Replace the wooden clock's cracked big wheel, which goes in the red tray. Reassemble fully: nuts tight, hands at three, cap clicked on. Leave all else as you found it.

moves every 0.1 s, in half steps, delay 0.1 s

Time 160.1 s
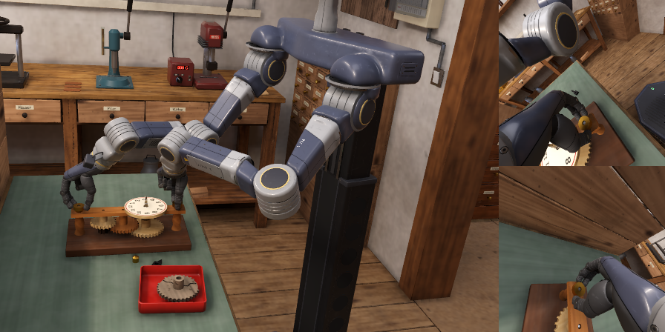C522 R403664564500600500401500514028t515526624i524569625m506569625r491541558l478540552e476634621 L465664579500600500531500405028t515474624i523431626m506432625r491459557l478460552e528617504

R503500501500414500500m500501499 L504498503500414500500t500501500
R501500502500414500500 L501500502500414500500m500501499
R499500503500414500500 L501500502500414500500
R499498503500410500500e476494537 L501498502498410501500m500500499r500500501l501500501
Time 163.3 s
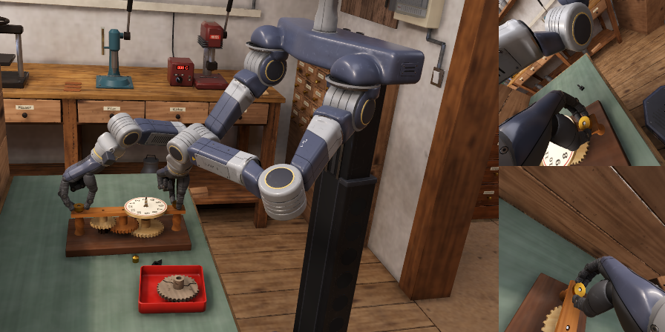C522 R403664564500600499400500501021t515529624i524564625m507565626r490543556l478542551e476636625 L465665580499600500519500402020t516471624i524435626m506436625r490457556l478458551e525614504

R504498504502538499500t501511497 L503498501502544499500
Rt502511497 Lt498487497
Rt503511497
L505498502
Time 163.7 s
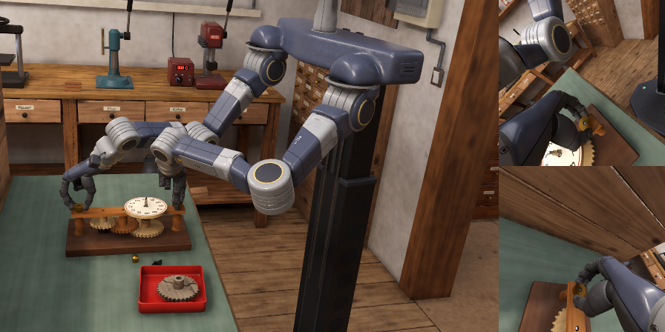C522 R403664564500600500402500518020t514529624i523563625m507566626r490543556l478542551e476633621 L465665580499600501500501400020t518471624i524435626m506437625r490457556l478458551e522614506

hold
Lt496486496
L503498501
L503498501498502501500t497490497i499508498m500502499
L502498499498504501500t500497500i500502500m500501500
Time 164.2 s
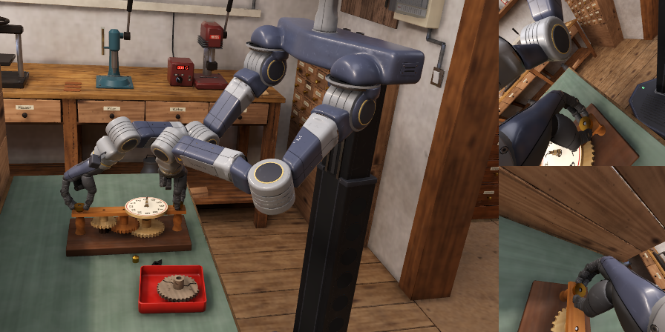C522 R403665564500600500402500518020t514529624i523563625m507566626r490543556l478542551e476633621 L465665580500600500500500400021t517472624i524435626m506438625r490457556l478458551e522614506

L504498498500500500500t501501500i500499500m500499500
L504498498500474500500t501502500i500498500m500498500e515500486
R503496501 L504498498500446500500t500503500i500497500m500497500
L504498500500424500500t500504500i500495500m500495500
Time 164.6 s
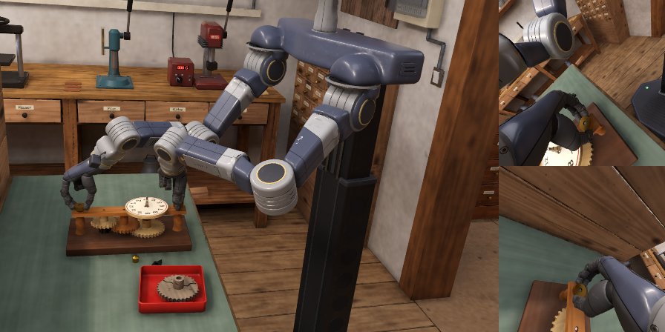C522 R403665565500600500402500518020t514529624i523563625m507565625r490543556l478542551e476633621 L465664579500600500519500402025t517474625i524432626m506435625r490457556l478458551e526614504

L504500503500416500500t498495500i499506499m500503500r500502510l501503509e548534489
L504500503500422500500t498493500i499509499
L502498504500436500500
L501498502500460500500t500496499i500503499m500501499
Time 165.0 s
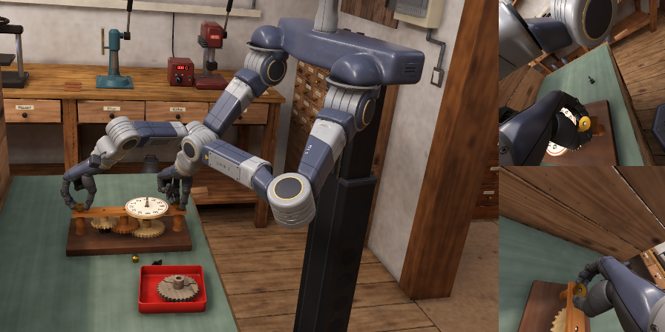C522 R403664564500600500402500518020t515529624i523563625m507565625r490543556l478542551e476633621 L466664580500600500568500427023t514473625i524436626m506436626r490459565l479461559e534621502

Lt502490497i499504498m500504498r500500499l500500499
Rt504511497m499491496 Lt503484495i499506497m500506497r500500497l501500497
Lt504483495i498507498
L501498502500502500500t503487497i498506499m500504499r500500497l501499497
